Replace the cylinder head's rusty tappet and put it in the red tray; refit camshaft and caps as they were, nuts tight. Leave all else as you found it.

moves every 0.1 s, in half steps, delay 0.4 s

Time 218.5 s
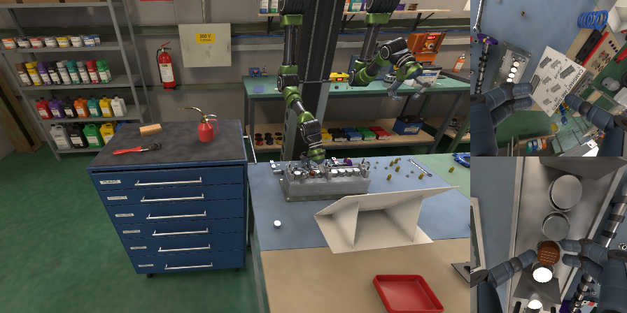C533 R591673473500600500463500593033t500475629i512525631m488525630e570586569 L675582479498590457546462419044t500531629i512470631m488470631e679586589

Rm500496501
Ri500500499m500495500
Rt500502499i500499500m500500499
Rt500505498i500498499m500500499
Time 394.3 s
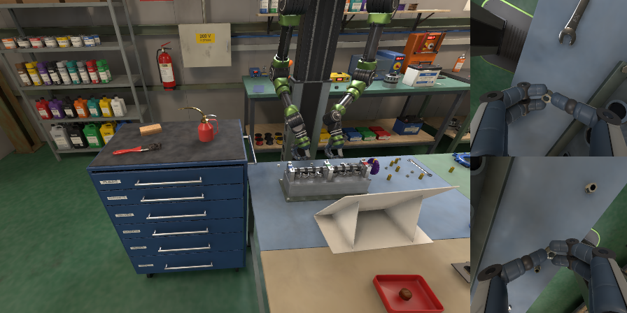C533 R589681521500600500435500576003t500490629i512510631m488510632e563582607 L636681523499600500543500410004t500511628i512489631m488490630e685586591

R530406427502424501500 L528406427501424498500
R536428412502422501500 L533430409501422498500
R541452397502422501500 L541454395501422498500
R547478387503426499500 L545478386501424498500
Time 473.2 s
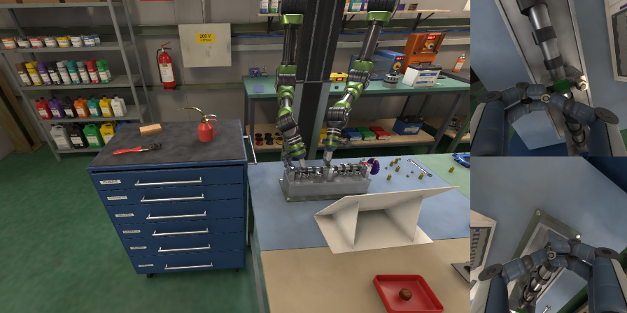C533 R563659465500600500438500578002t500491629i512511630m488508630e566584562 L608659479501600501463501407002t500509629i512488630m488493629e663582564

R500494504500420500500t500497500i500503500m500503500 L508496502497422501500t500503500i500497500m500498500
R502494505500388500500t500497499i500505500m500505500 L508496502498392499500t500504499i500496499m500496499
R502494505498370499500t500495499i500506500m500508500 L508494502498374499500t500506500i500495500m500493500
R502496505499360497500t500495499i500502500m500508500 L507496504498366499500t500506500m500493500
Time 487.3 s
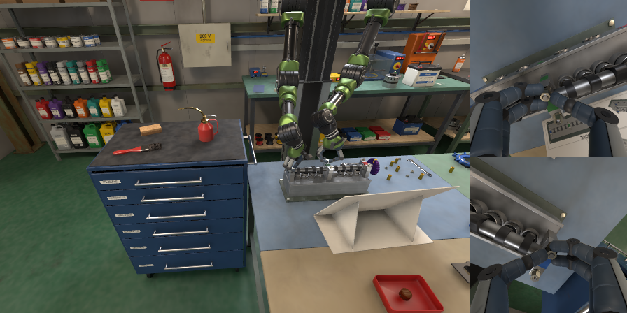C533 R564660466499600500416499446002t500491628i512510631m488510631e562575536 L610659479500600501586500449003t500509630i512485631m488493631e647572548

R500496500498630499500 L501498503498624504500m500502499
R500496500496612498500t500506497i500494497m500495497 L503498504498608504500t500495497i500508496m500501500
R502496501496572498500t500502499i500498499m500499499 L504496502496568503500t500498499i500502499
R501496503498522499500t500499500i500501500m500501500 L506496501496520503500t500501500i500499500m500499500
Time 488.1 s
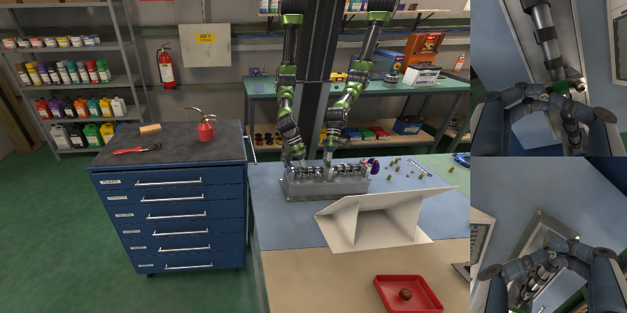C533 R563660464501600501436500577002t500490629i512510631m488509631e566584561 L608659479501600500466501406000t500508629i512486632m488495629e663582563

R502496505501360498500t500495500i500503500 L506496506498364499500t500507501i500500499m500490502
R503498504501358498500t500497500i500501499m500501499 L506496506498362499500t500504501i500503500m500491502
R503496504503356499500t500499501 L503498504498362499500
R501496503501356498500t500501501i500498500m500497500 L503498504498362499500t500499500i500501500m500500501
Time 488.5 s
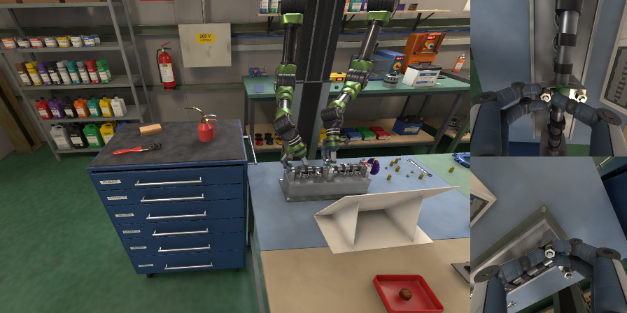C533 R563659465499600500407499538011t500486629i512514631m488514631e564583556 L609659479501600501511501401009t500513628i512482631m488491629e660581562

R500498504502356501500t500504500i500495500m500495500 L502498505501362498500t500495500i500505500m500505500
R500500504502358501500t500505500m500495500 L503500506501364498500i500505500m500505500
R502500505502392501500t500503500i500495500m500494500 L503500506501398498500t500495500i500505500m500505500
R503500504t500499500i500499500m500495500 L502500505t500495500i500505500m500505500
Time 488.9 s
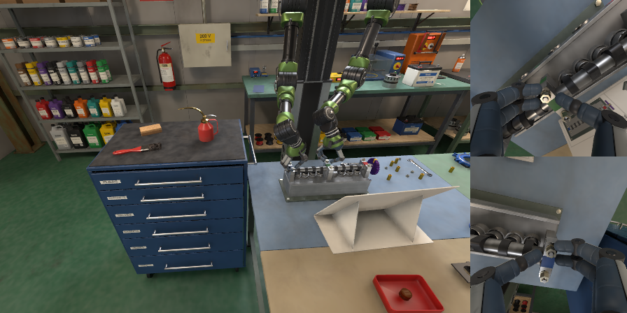C533 R563659466500600499410500456016t500482629i512516630m488515631e562578541 L610659480500600500580500441019t500518629i512483631m488481631e651576554

R503500504502484501500t500501499i500498499m500499499 L500498504502484501500t500495500i500500499m500505500
R504498505501504503500t500504497i500496497m500497497 L503496504502504501500t500495500i500499500m500505500
R504498505501540503500t500508496i500494496m500495496 L504496502502538501500t500501500m500505500
R504496505499584502500t500508496i500493496m500494496 L504496502502582501500t500497498i500504499m500502499
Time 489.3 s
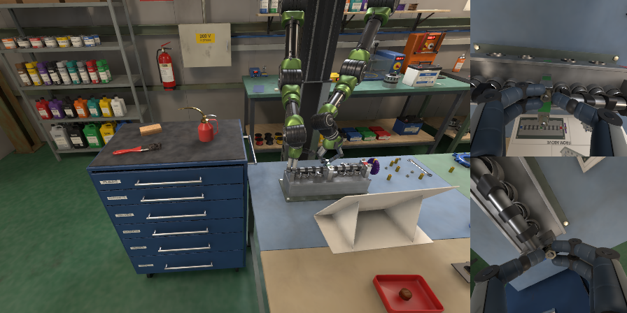C533 R563659466501600500465500406008t500487629i512513631m488511631e564572531 L610660480501600499600499508009t500512629i512487631m488486631e641565540

R505496503500622500500i500493497m500492496 L502496501502616501500t500495496i500508497m500504497
R505494503500638500500t500506497m500492496 L502496501500632500500t500491494i500510495m500504496
R504494502500644500500 L501496498499636502500t500491494m500504497
R504494502500644500500 L501496498499638502500i500510495m500505497
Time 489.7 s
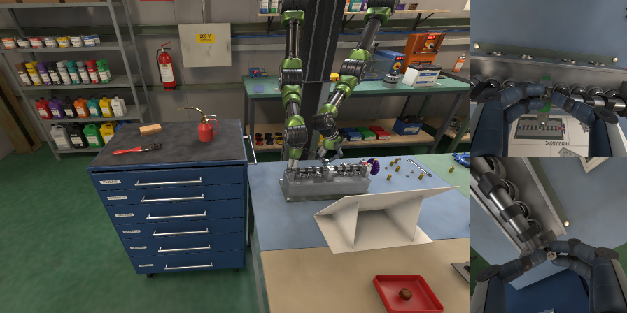C533 R563660466500600500457500410004t500490627i512511630m488511631e564572530 L610659480501600500600499500005t500510630i512486631m488490632e641564539

R502494501500646500500i500493497m500491495 L501496498499638502500t500491495i500509496m500506497
R503494499500644500500 L500496500497638501500
R502496501498640499500 L499498502497632501500
R501498503498632499500 L502500505497624501500
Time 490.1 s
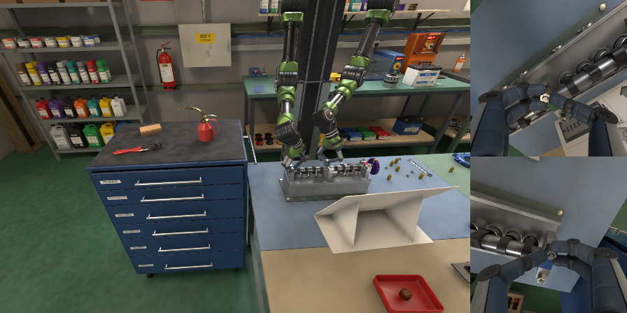C533 R564660465499600500406500467003t500490627i512510630m488510631e562577540 L609660479500600501572501431002t500508629i512488631m488492630e649575552

R501498503496610498500 L502500505497604501500
R501498503496570498500 L504500505498566504500
Rt500508496
R503498504498510499500 L505500503499508502500
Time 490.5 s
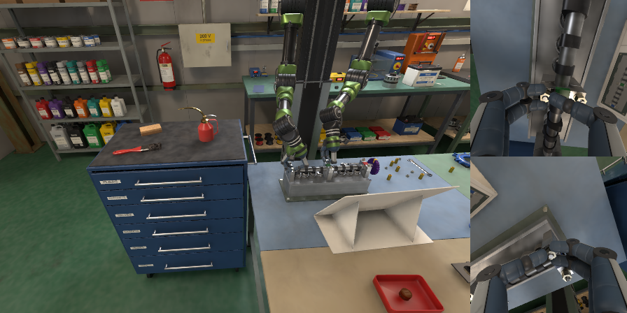C533 R563660465499600501412499548003t500490628i512510630m488509631e564582554 L609660479501600501500501400001t500508629i512488631m488492630e659581561

hold
R503498504500502500500
hold
hold
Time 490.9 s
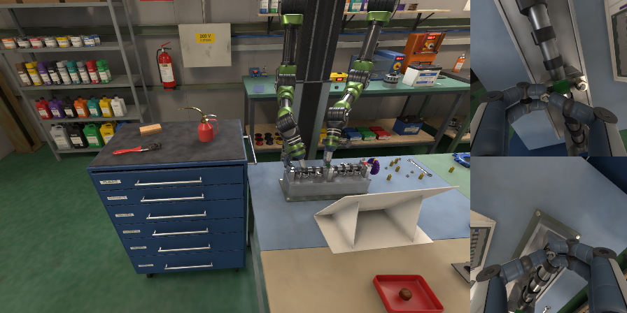C533 R563660465500600500438500578003t500489628i512509630m488509631e566584562 L608660479501600500463501407001t500508629i512488631m488492630e663582564

R503496504500498500500t500505497i500497498m500495497 L506498501499496502500t500492494i500508495m500505496
R505496503500488500500t500501500i500499500m500499500 L505496498499486502500t500498497i500504497m500500498
R504494505500454500500t500499500i500501500m500501500 L507496499502456501500t500505500i500498499m500495500
R503492506498418499500t500497500i500502500m500503500 L508494502500422500500t500508500i500496499m500492500
R503492506498388499500t500496500i500504500m500505500 L509494505500392500500t500509501i500495499m500492501
R502492508498370499500t500496500i500505500m500506500 L509494505497374501500t500506501m500492501
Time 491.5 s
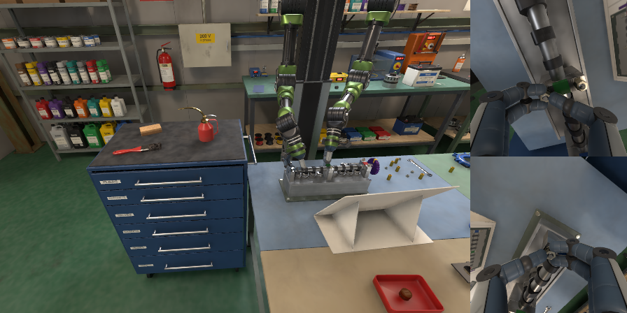C533 R563660465500600501438500579003t500489628i512509630m488509631e566584562 L608660479501600500463500407001t500508629i512488631m488492630e663582564

R502494508500360500500t500498500 L506494506497364501500t500502501i500498500m500496501
R502496505501356498500m500504500 L503496504498360499500m500499500
R501498503501356498500t500499500m500503499 L501498503498360499500m500501500
R499498502503356499500t500499501m500499499 L501498503501360498500t500499500i500501500
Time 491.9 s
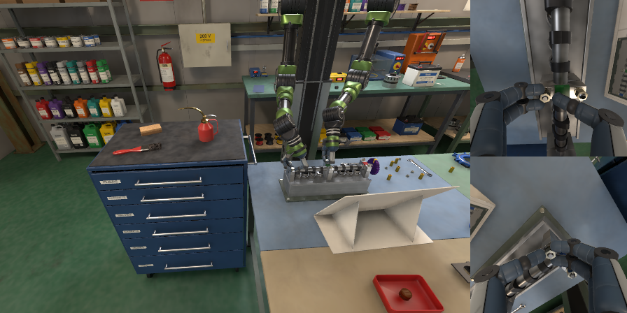C533 R563660465500600501417499556006t500487628i512511631m488509632e564583556 L609659479501600501491501400010t500514629i512486631m488488630e661581562

R501498503503356499500t500504501m500494499 L502500505501360498500t500494500i500505500m500505500
R503498504502356501500t500504501m500495500 L503500506501362498500m500505500
R502498505502388501500t500504501m500495500 L505500507501392498500t500495500i500505500m500505500
R502500505t500505500m500495500 L504498505t500499500i500505500m500505500
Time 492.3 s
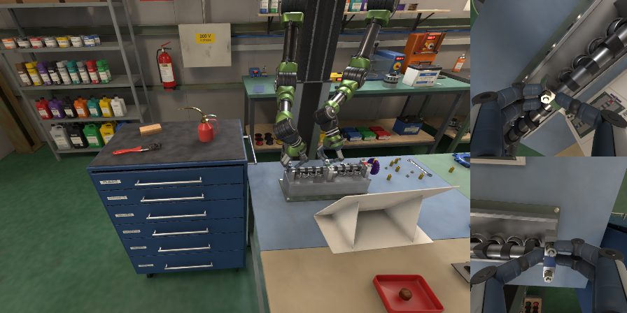C533 R564659466500600499406499467014t500484628i512516631m488516631e562578542 L610659480500600500572500431017t500517630i512483631m488483631e651576554

R503500504502480501500t500501499i500498499m500498499 L502498505503480499500i500499500m500505500
R504498502502502501500t500504497i500495498m500496497 L503496504501502498500i500499500m500505500
R504498502499536502500t500506495i500493497m500494496 L505496503500534500500m500506500
R506496501499580502500m500493496 L506496501500576500500t500499499i500501499m500501499
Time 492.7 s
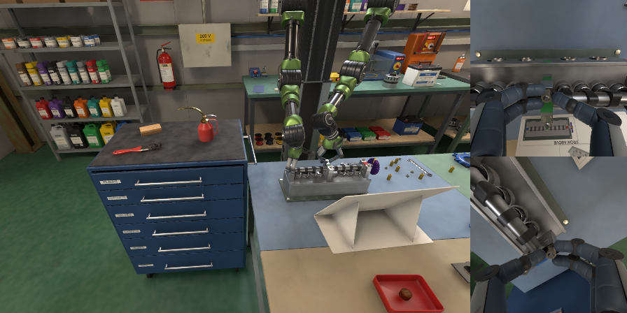C533 R563660466501600499460500409008t500488629i512516631m488511631e564572531 L610660480500600499600500502008t500512630i512488631m488487631e641565540

R506496501499620502500t500507496i500493497m500493496 L506496501502612501500t500495497i500504498m500502497
R506494501500638500500t500504498i500496498m500496498 L504496500500630500500t500491495i500507497m500504496
R504494500500642500500t500505498i500495498m500495498 L503496499500636500500t500490494i500510495m500506496
R504494500500642500500t500505497i500494497 L501496498499638502500t500492495
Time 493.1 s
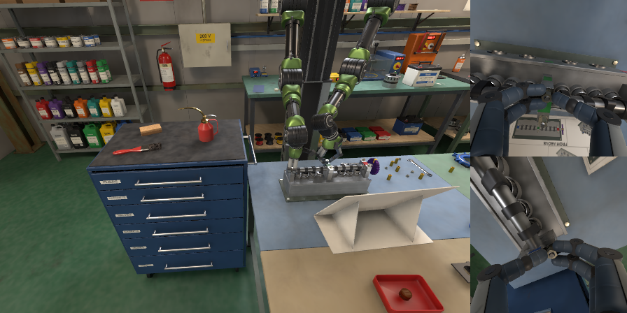C533 R563660466501600501464501407004t500490628i512514630m488510630e564572530 L609660480501600500600499506006t500513630i512487631m488492631e640564539

R503494499500642500500t500506496i500493496m500494497 L501498498499640502500i500511495
R504496497500642500500 L500498500497638501500i500511494m500503498
R501496498498638499500 L500498500497632501500m500503499
R500498500497628501500m500495497 L500498500496624503500i500511494
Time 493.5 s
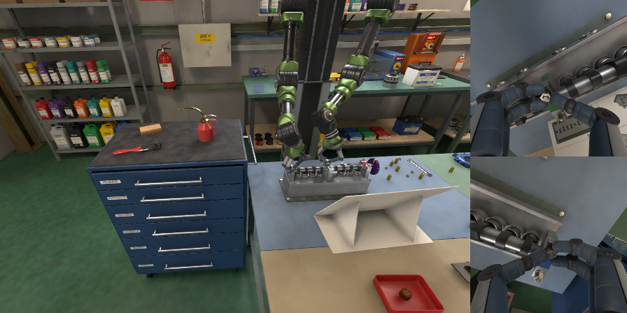C533 R564660466500600500410500456003t500491628i512514630m488509630e562577540 L609659479500600501580500440003t500510629i512486631m488493630e649574551

R497498501497612501500 L503496499498606504500t500495497i500508496m500502500
R499498502497574501500i500493496 L503496499496568503500t500498499i500502499m500501500
L505496498496520503500t500501500i500499500m500499500
L506496501497464501500t500502500i500497500m500498499
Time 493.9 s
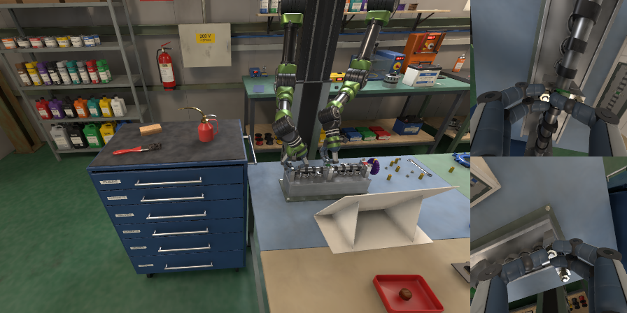C533 R564660465500600502408499538003t500491628i512514630m488508630e564582553 L609660479501600502512502401002t500510628i512487631m488495629e659581561

L508496502499420502500t500504500i500496500m500496499
L507496504499390502500t500505500i500495500m500494500
L507494504497372501500t500505500i500498499m500491500
Rt500505498i500494497m500498499 L507496504498364499500i500501499m500491501
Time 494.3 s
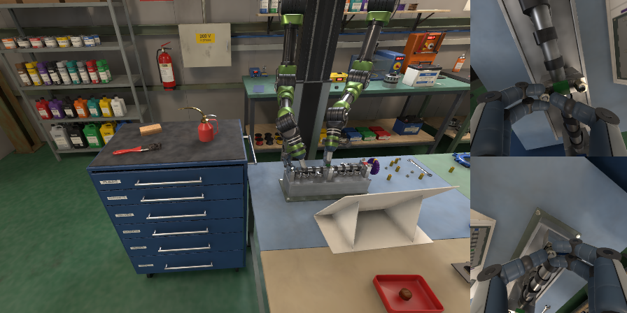C533 R564660465501600501438500579003t500490628i512513630m488508630e566584561 L608659479501600501466501406003t500510629i512486631m488495630e663582563

Rt500504498i500495497 L505496503498362499500m500492501
Rt500505498i500494497 L503496504498362499500m500497501
Rt500506496i500493496m500496498 L503496506499362497500t500499501i500502500m500500501
Rt500505498i500495497m500498499 L503498506501362498500t500496500i500505500m500504500
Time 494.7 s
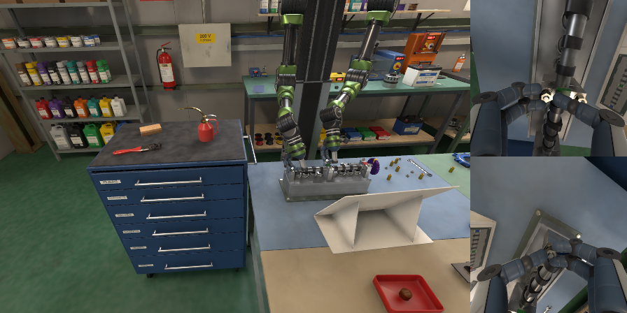C533 R564660465501600501439500579003t500490628i512513630m488508630e566584562 L609659479500600501521501402013t500515629i512482631m488489629e659581561

Rt500504498 L503500506501364498500m500505500
Rt500505498 L503500504501396498500t500495500i500505500m500505500
Rt500504498 Lt500495500i500505500m500505500
L501498503503484499500i500505500m500505500
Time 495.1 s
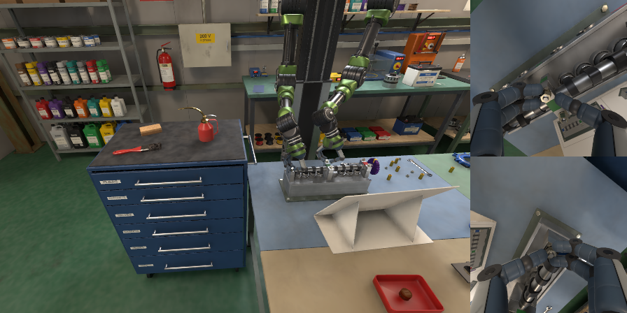C533 R564660465500600500438500579003t500490628i512513630m488508630e566584562 L610659480499600500586500449017t500517629i512484631m488482630e648574551

Rt500505497i500494496 L504496502502504501500t500501500i500505500m500500499
Rt500506496m500497498 L504496500502540501500i500506499m500500499
Rt500507496i500493496m500496498 L504496500500582500500t500498499i500502499m500502499
L505498498500616500500t500493497i500504497m500505499
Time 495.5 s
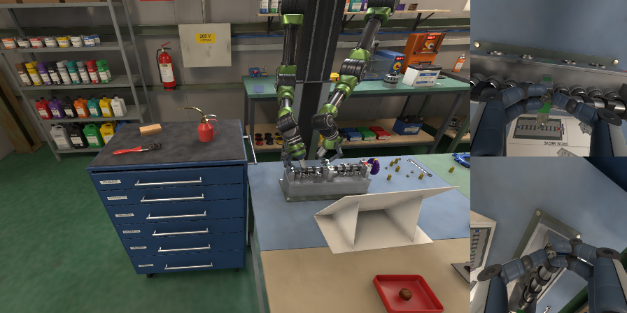C533 R564660465500600500438500579003t500490628i512513630m488508630e566584562 L610660480501600499600500508008t500512629i512488631m488487631e640564538

L504498497500632500500t500490495i500507495m500507497
L504498497500638500500t500490494i500509494m500507496
L501498498500640500500m500507496
L501498498500640500500i500510494
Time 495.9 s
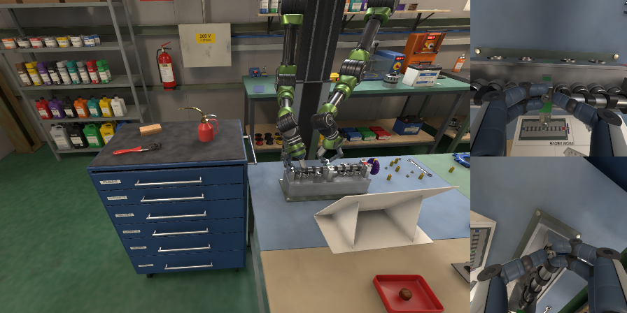C533 R563660465500600500438500579003t500490628i512513630m488508630e566584562 L610659480501600500600499500007t500513630i512490632m488487630e642567542

L498498499499638502500
L500498500497632501500
L501500503496626503500
L503500504496606503500
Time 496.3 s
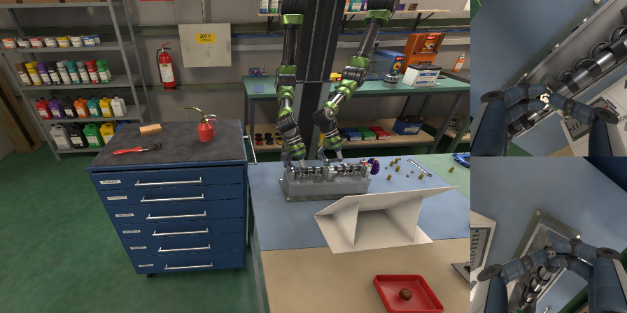C533 R563660465500600500438500579003t500490628i512513630m488508630e566584562 L609659479500600501565501424002t500509628i512489632m488489630e652577554

L504498502496568503500
hold
hold
hold
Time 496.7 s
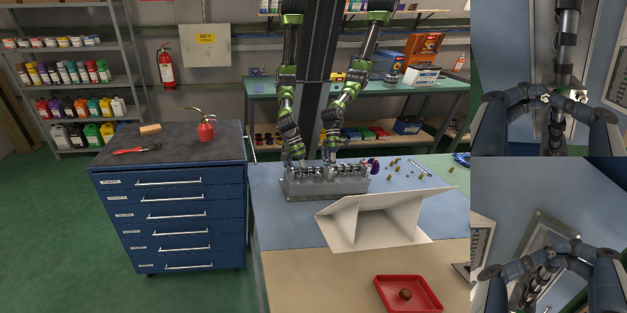C533 R563660465500600500438500579003t500490628i512513630m488508630e566584562 L609660479501600502492502400002t500509628i512489632m488490630e661581562

hold
L505498498498498499500t500495497i500506497m500504498
L505496498498488499500t500499500i500501500m500501500
L505496498500456500500t500501500i500499500m500499500
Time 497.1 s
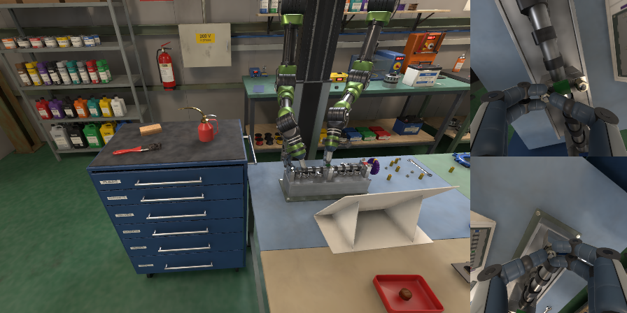C533 R563660465500600500438500579003t500490628i512513630m488508630e566584562 L608660479500600501463501407002t500509628i512490632m488490630e663582564

L506494501500422500500t500503500i500497500m500498500
L507494504498392499500t500504499i500496499m500496499
L507494504498376499500t500506500i500493499m500494500
Rt500504498i500495496m500499500 L506494506498366499500m500494500
L504494505498362499500
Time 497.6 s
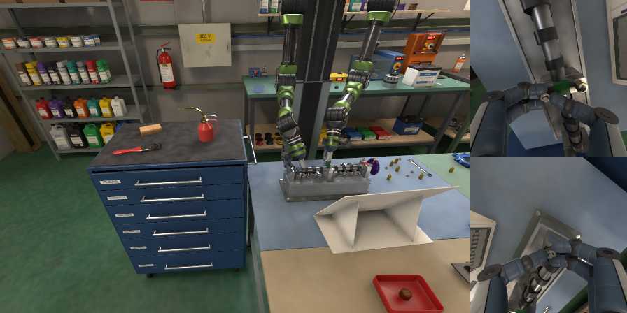C533 R563660465500600500438500579003t500490628i512513630m488508630e566584562 L608659479501600501471501404004t500510629i512489632m488489631e663582563

Ri500494496 L504496505498362499500i500499499m500499500
Rt500506497m500498499 L503496504499362497500i500501499
Rt500507496i500493495m500497498 L502498505499362497500t500496501i500505500m500505501
Rt500506497i500493496 L502500505501362498500i500505500m500505500
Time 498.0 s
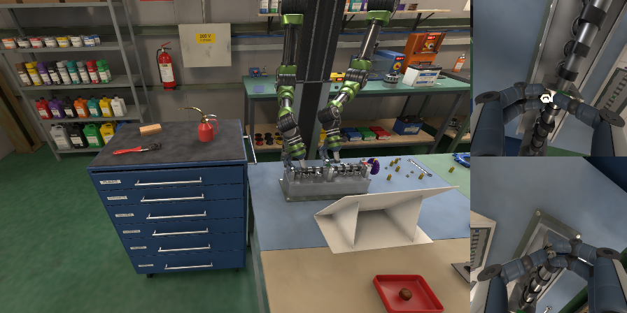C533 R563660465500600500438500579003t500490628i512513630m488508630e566584562 L609659479500600501529501404012t500514629i512485631m488485630e657580559

Rt500506496 L503500506501392498500t500496500i500505500m500505500
Rt500507496m500496498 L503500504t500495500i500505500m500505500
Rt500508496i500494497m500495498 L503498504503482499500t500495500i500505500m500505500
L505496503502502501500t500499500i500505500m500500499
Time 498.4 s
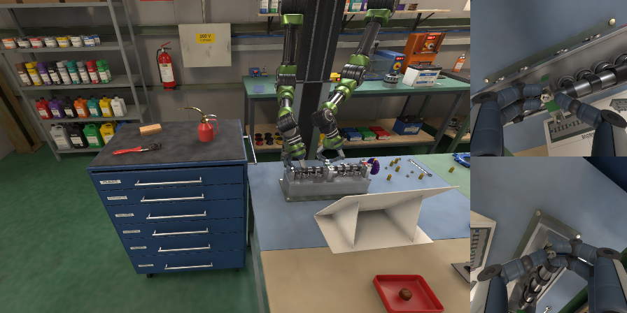C533 R563660465500600500438500579003t500490628i512513630m488508631e566584562 L610659480499600500594500465015t500516629i512484630m488483631e646571547

L505496503502534501500t500501499i500506499m500499499
L504498500500576500500i500507499
L503498499500614500500t500496498i500503497m500503499
L504498497500632500500t500492497i500505496m500506498
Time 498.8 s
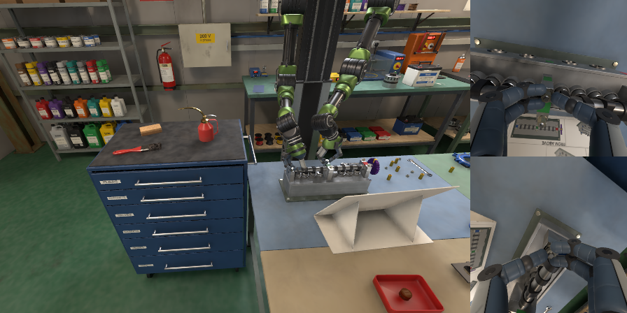C533 R563660465500600500438500579002t500490628i512511628m488508630e566584562 L609660480501600500599499512006t500511630i512488631m488489631e640563538

L502498496500638500500t500489494i500508494m500508496
L500498496500640500500m500509496
L499498497498640499500i500509494
L499498497497640501500
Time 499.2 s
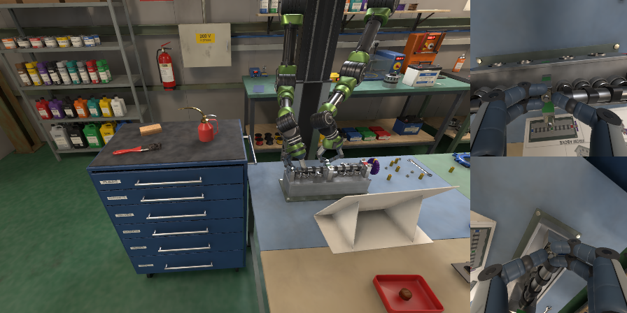C533 R563660465500600500438500579002t500490629i512511628m488508631e566584562 L609659480500600500597500477006t500512629i512490632m488488631e644569545

Rt500508495i500495498 L498498499497634501500
L499500502497628501500
L501500503497610501500
L501500503496572503500
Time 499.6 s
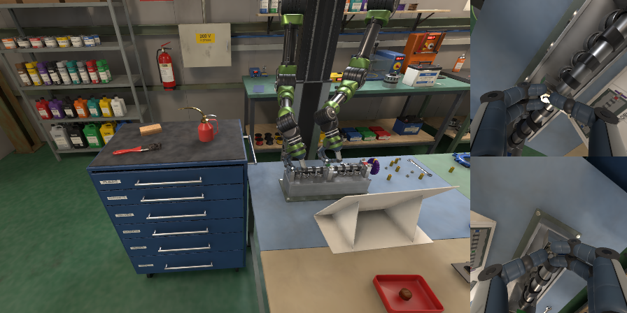C533 R564660465500600500438500579002t500490629i512511628m488508631e566584562 L609660479500600502550501413004t500509629i512489632m488487631e654578557

hold
hold
hold
hold
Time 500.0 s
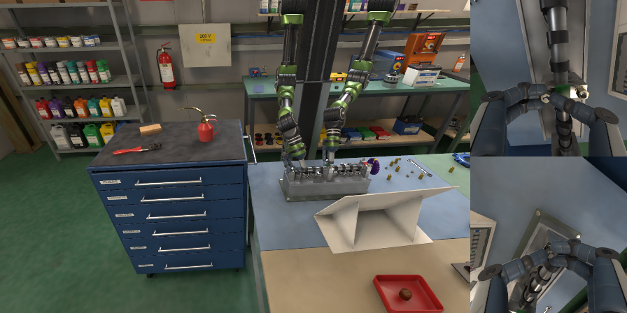C533 R564660465500600500438500579002t500491628i512511629m488508631e566584562 L609660479501600502477502403004t500509629i512490631m488488631e662582563

R501498503500496500500t500505497i500497499m500497498 L503498499498498499500t500494497i500506497m500506497
R501496503500488500500t500501500i500499500m500499500 L504496497498488499500t500499499i500501499m500502499
R501496503500454500500t500499500i500501500m500501500 L503496499498456499500t500501500i500499500m500499500
R502494505500418500500t500498500i500503500m500503500 L504494500498422499500t500503500i500497500m500498500
R502494505500386500500t500497499i500504500m500504500 L505494503498392499500t500504500i500496500m500497500
